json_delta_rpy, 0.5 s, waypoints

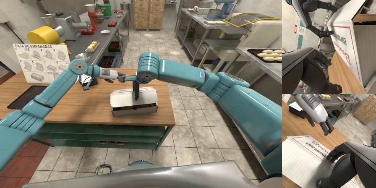R 451 -8 179, -17 14 -98, 99 3 -16, 61, tips 15 9 124, 21 84 126, 4 86 125. L 582 101 159, 48 -20 -85, 6 98 -19, 60, tips 15 -9 124, 21 -85 126, 4 -84 126. Base. Camera 121 -7 557, 65 -6 -76, -9 -100 0

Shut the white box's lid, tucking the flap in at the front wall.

{"right": {"position": {"x": -0.5, "y": -0.4, "z": -5.6}, "rotation": {"roll": 0.2, "pitch": -3.6, "yaw": 0.0}, "grip": 0.62, "thumb": {"thumb_x": -0.5, "thumb_y": 0.5, "thumb_z": 0.0}, "index": {"index_x": -0.1, "index_y": -0.4, "index_z": 0.0}, "middle": {"middle_x": 0.0, "middle_y": -2.1, "middle_z": -0.1}}, "left": {"position": {"x": 32.9, "y": -21.1, "z": -79.2}, "rotation": {"roll": 0.5, "pitch": 3.2, "yaw": 0.0}, "thumb": {"thumb_x": 0.1, "thumb_y": 0.3, "thumb_z": 0.0}, "index": {"index_x": 0.0, "index_y": 0.1, "index_z": 0.0}, "middle": {"middle_x": 0.0, "middle_y": -0.2, "middle_z": 0.0}}, "base": {"forward": 0.1, "left": -0.6, "turn_left": 0.0}}
